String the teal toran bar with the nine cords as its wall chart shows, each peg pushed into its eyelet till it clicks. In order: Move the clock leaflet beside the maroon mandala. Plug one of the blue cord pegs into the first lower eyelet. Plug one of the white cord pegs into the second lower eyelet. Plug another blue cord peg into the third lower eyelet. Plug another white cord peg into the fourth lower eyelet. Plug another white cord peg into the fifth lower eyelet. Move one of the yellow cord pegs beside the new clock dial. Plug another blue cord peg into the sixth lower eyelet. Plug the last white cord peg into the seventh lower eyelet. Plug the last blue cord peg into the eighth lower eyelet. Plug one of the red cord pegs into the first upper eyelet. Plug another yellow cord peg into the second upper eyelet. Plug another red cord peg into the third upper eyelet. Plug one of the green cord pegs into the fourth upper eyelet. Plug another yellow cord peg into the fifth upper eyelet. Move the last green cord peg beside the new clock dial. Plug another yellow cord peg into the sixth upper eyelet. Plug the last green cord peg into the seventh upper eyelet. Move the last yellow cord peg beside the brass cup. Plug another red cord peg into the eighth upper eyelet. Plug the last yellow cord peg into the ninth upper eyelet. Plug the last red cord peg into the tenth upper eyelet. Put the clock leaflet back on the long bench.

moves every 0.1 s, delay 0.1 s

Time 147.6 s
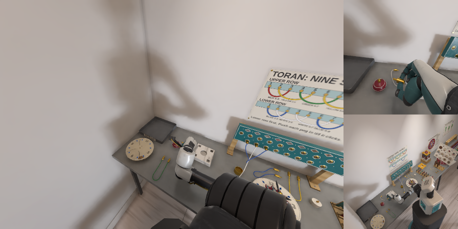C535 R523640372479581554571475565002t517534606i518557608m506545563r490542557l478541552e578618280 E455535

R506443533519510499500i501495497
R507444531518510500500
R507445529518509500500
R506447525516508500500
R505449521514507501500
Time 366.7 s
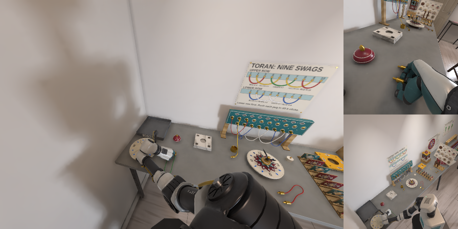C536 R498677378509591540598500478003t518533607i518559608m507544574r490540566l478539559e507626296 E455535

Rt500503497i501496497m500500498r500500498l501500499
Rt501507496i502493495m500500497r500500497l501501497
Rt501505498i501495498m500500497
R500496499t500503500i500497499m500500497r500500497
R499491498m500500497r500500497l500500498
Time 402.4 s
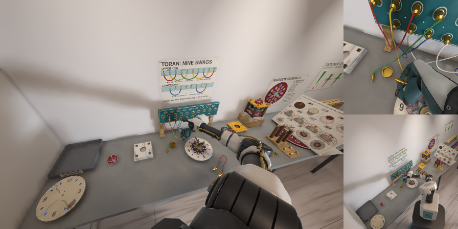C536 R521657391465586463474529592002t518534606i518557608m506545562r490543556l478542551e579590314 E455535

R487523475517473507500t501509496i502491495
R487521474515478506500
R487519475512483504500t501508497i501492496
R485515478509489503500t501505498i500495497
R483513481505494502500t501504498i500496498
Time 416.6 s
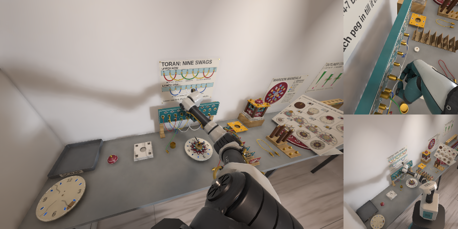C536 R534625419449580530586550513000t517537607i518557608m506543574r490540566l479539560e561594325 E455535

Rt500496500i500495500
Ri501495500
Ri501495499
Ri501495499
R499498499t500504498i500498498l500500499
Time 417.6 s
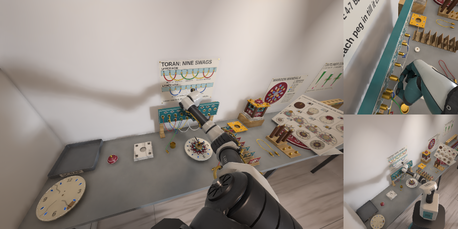C535 R534625421449580530586550513000t517536606i520550607m507543571r490540563l479539557e558594326 E455535

R496498508m500500497l500500498
Rm500500497r500500497l500500498
R497498504m500500497l500500498
Rm500500497r500501497l500501498
Rm500500497l500501498
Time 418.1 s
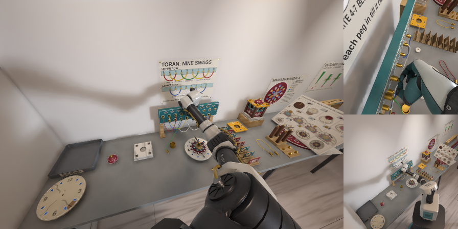C535 R534625423449580530586550513000t517537606i519550607m507544566r491540559l479540553e555595328 E455535

hold
Rm500501498r499501499l500501499
Rl500501499
hold
R499498501t501508495i501494495m500500502r500500501l500500501
R500498498500500500500t500500499i499506499m500497504r500500504l500499503
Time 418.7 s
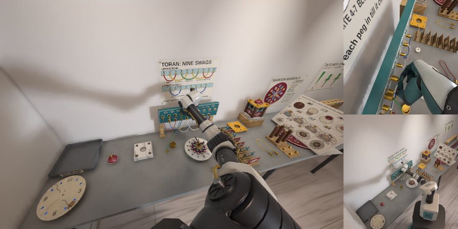C535 R534625423449580530586550513000t517537606i519550607m507545563r490541557l478541551e554595328 E455535

R500498498t500493500i498515500m499501508r500499508l501498507
R501496498t500491501i497516501m499501508
R504492494499499499500t500490502i497512501m500500506
R509486488500497499500t500495501i499504501m500499504r500500502l500500502
R508487483499492497500t500499500
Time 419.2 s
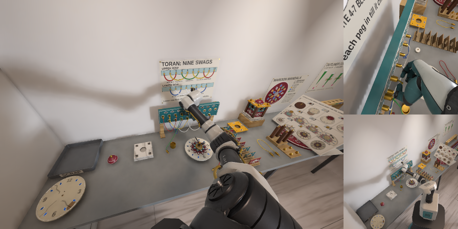C536 R535624421449581530586549513011t518529606i518566608m506544572r490540565l479539558e559594326 E455535

R504493480497487495500i500499500r500500501
R497502479496481494500
R493507480495477493500
R490512480495473493500
R489513479495470492500
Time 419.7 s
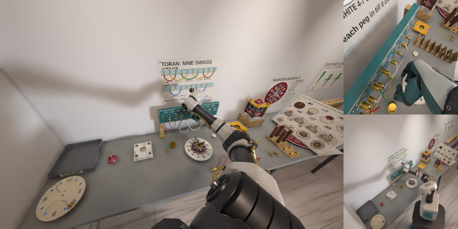C536 R536623413451586515585544530012t518528606i518566608m506543574r490540566l479539559e570588323 E455535

R488514479496469493500
R488514480496469494500
R488513482497470495500
R487513484498470496500
R486513486499471497500
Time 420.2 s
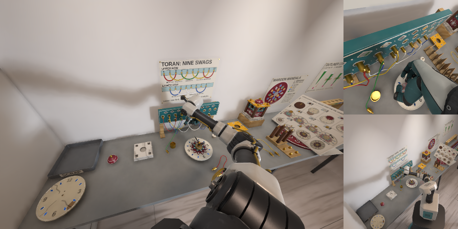C536 R531631403460591486565538566012t518528606i517566608m506543574r490540566l479539559e573589321 E455535

R486513487500471498500
R486513487501471498500
R487512488502471498500
R486512489502471499500
R486512490503471500500
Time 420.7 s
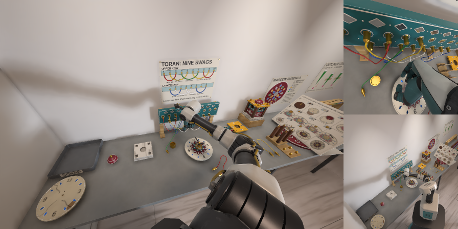C536 R525638396475592470529536589012t518528606i517566608m506543574r490540566l479539559e573592319 E455535

R485512490504470500500
R485512490505469500500
R484512491506469500500
R483513491507468501500
R482514491508467501500
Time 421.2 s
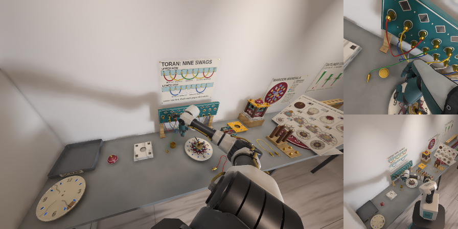C536 R519644392491594468482530594012t518528606i517566608m506543574r490540566l479539559e572596316 E455535

R482514491509465501500
R482515490511464501500
R481515489512462501500
R481516488513461501500
R481516488514461501500
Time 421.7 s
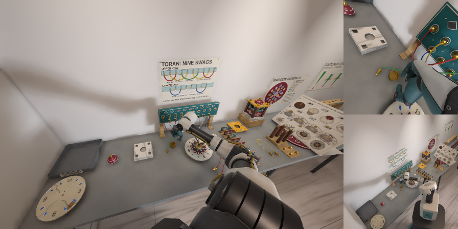C536 R511652389505598482433516572012t518528606i517566608m506543574r490540566l479539559e570602313 E455535

R481517488515462501500
R481518487516463502500
R482518487516464502500
R484517487516466502500
R487513489514472502500
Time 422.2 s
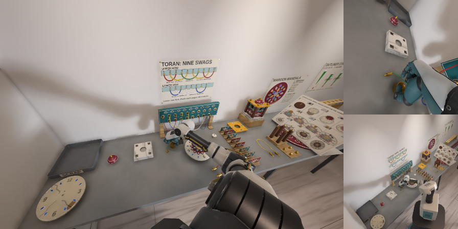C536 R502661384506599511403503522012t518528606i517566608m506543574r490540566l479539559e567608310 E455535

R490509492511479502500
R494504495507488501500
hold
hold
hold
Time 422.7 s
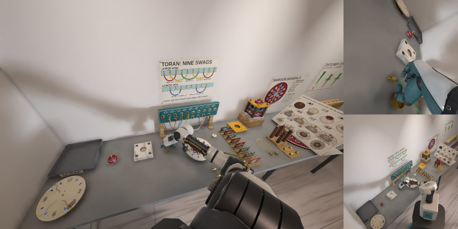C536 R498665382498596528400500491012t518528606i517566608m506543574r490540566l479539559e566611307 E455535

R496506500
R492513500
R490517500
R492515501500500500500
R494513501
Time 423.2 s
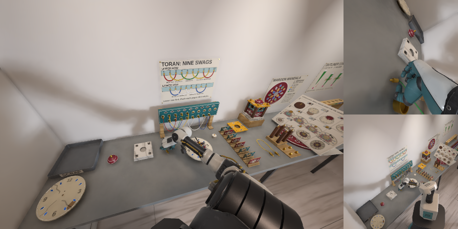C536 R495670382498596527400500492012t518528606i517566608m506543574r490540566l479539559e562614306 E455535

R496511500
R498509500
R499507500
R499505501
R500504500
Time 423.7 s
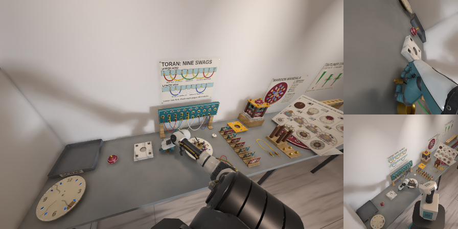C536 R494676383498596527400500492012t518528606i517566608m506543574r490540566l479539559e557617306 E455535

hold
hold
hold
Rt500505500i501495500
hold
hold
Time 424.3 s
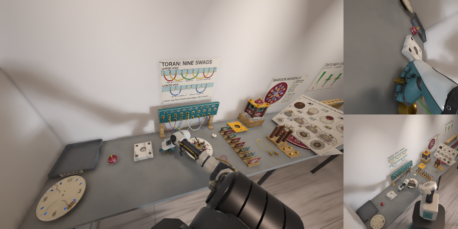C536 R494677383498596527400500492008t518530606i518564607m506543574r490540566l479539559e556618306 E455535

Rt500502500i500496501
Ri500496501
Rt500498500i500496501
Rt500500499i500499499
Rt500504497i500496497m500500498r500500498l500500499
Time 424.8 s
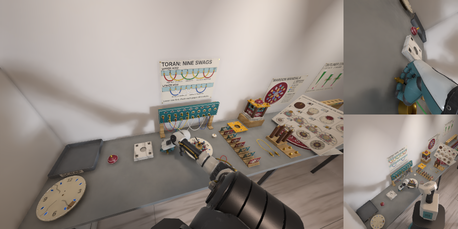C536 R494677383498596527400500492004t518531607i518559608m506543574r490540566l479539559e556618306 E455535

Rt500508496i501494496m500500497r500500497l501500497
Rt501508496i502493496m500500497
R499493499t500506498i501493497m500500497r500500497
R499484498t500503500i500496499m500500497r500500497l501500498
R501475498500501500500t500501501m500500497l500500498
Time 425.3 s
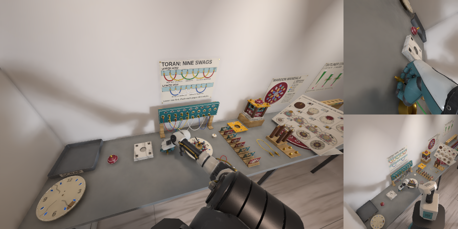C536 R494676383498596527400500492001t518535605i519558607m506543570r490540562l479539556e556618305 E455535

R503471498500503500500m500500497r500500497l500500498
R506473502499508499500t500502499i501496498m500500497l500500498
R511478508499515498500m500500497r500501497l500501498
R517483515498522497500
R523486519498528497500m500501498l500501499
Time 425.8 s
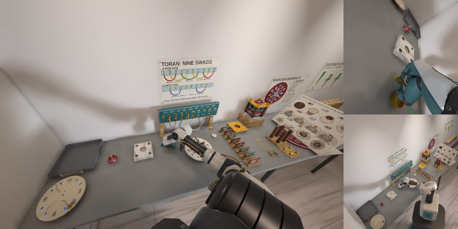C536 R497665385503596526400502505001t518534606i519558608m506543566r490541558l479540553e563613307 E455535

R527487522499532497500
R530487524500535498500r500501499l500501499
R531486524502536499500t501504498i501495497m500501499
R532486524503536500500t501505498i501494497l500501499
R529489521503533501500t501506497i501493496r499501499
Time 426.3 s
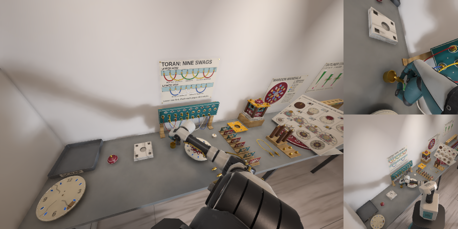C536 R512659395518597519417505556002t518534606i519558607m506545564r490542557l478541552e567610307 E455535

R523493517503526501500t500507497m500500499
R515503514503518501500i501492496
R506515512502511501500
R499528511501506500500t501508497r500501499
R494537510t501507497
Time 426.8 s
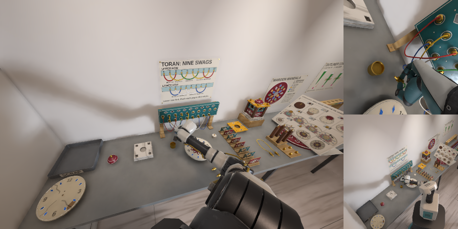C536 R520661403522596515440500580002t518534606i518557607m506545563r489542556l478542551e566611307 E455535

R490537508t501508497
R489529505501500500500t501509496i502491495
R491519502
R495511499
R498505498t500506497i501493497
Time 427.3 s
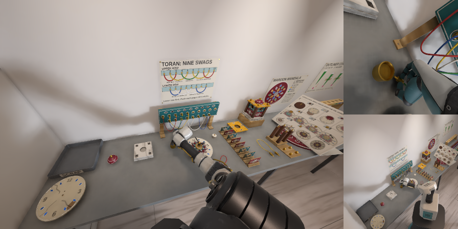C536 R517675406522596515441500581001t518535606i519557608m506545563r490543556l478542551e552619306 E455535

R499501498t500504498i500496498
hold
Rm500500501r500500501
Ri501495498
Rt500503499i500496499
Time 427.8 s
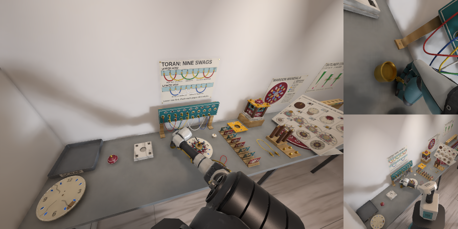C536 R516676406522596516441500581002t518534606i518558608m506545563r490543556l478542551e550619306 E455535

Rt500501500i500499500m500500499r500500499
Rt500499500i500501500m500500499
Rt500497500i500503499
Rt500495500i499505499
Rt500493500i499508500m500499505r500499502l501498502
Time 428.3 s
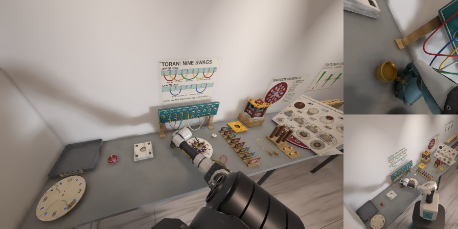C536 R516677406522596516441500581005t517532606i518560608m506545563r490543556l478542551e550619306 E455535

Rt500496500i499506500m500499506r500498506l500499503
Rm500500506r500499505l501498506
R500497499m500500506r500499503l500499504
R501490498m500500505r500498504
R502482497m500499504l500500502
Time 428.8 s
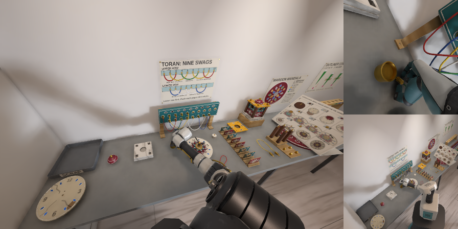C536 R517676406522596516441500581013t517527606i517567608m506544571r490541561l478539556e550619306 E455535

R502476496r500499503
R503476494m500500501
R504477493r500501501l501500501
R505478491r500501501l501500501
R506477490499498499500
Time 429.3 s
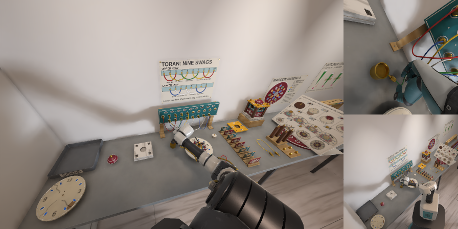C536 R518667404522596516441500581013t517527606i517567608m506543574r490540565l479539558e557617306 E455535

R509478488497496497500
R513481486492491495500
R518485482487486492500
R525486478482480489500
R530485475478475488500
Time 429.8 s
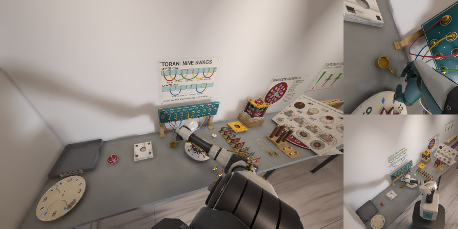C536 R524659398528596509432513572013t517527606i517567608m506543574r490540566l479540559e569607308 E455535

R533485473476472489500
R533485473476472491500
R533486474479474494500
R532487476481477496500
R533489476482478498500
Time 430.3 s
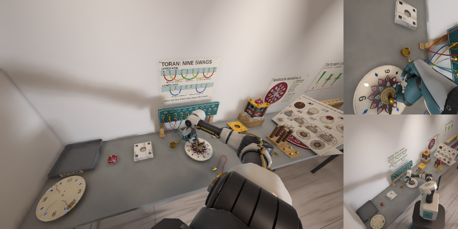C536 R540653385542590491414543527013t517527606i517567608m506543574r490540566l479540559e579588316 E455535

R533491477482478499500
R536493477483478500500
R538494476483478502500
R542496475484478504500
R545497475484478505500
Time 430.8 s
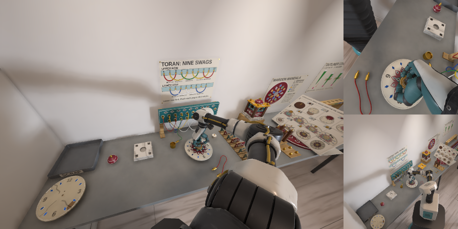C536 R557650373547586483412544482013t517527606i517567608m506543574r490540566l479540559e583575318 E455535

R550498473484477507500
R555498471483476509500
R558498470484476510500
R556498470486478511500
R546498475489483510500
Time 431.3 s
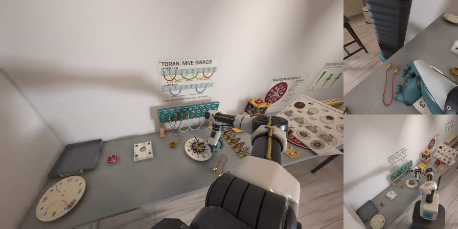C536 R581650361543588478423523441013t517527606i517567608m506543574r490540566l479540559e585566319 E455535

R534497480492487507500
R519498487495493504500
R508497492
hold
hold
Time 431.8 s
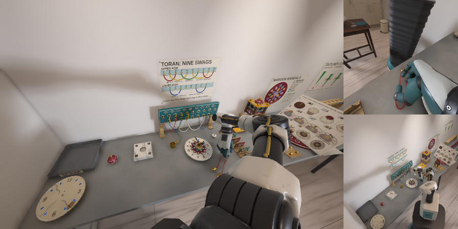C536 R592650355538589476431510429013t517527606i517567608m506543574r490540566l479540559e585565319 E455535

hold
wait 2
B499498500
B497496501
B495493502
B493490503
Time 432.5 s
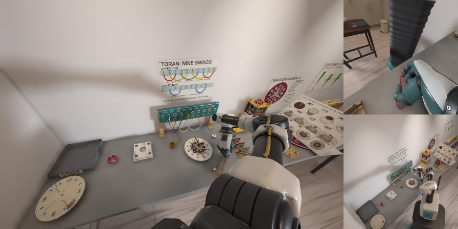C536 R593650355538589476431510429013t517527606i517567608m506543574r490540566l479540559e586565319 E455535

B491486503
B489483504
B487481505
B485478506
B484476506
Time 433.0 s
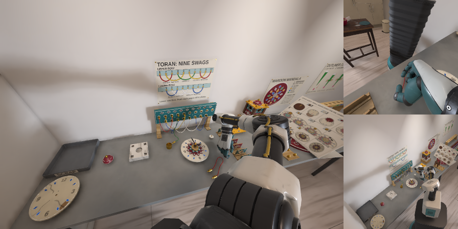C536 R592650355538589476431510429013t517527606i517567608m506543574r490540566l479540559e585565318 E455535

B482473507
B481472507
B480470507
B479468508
B478466509
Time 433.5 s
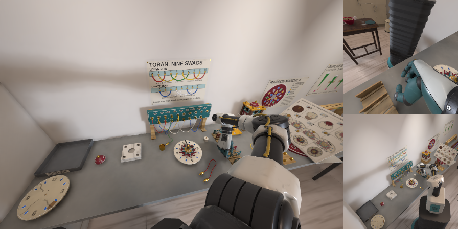C536 R592650355538589476431510429013t517527606i517567608m506543574r490540566l479540559e584565318 E455535

B477466509
B477466508
B476465508
B476464509
B476465509
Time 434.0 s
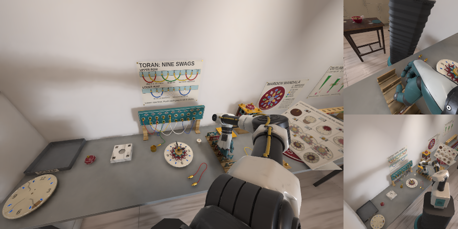C536 R592650355538589476431510429013t517527606i517567608m506543574r490540566l479540559e584565318 E455535

B477465509
B478466509
B478467508
B478468508
B480469508
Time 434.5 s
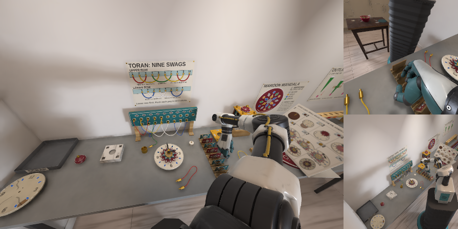C536 R592650355538589476431510429013t517527606i517567608m506543574r490540566l479540559e584565318 E455535

B481471507
B482473506
B484476506
B485478506
B487481505
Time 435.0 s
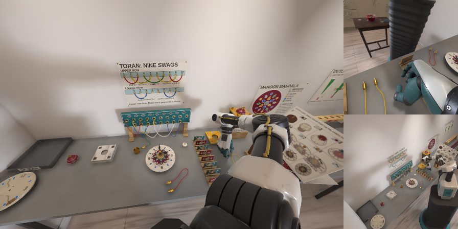C536 R592650355538589476431510429013t517527606i517567608m506543574r490540566l479540559e584564319 E455535

R498496497 B489483504
B491486503
B493489503
B494492502
hold
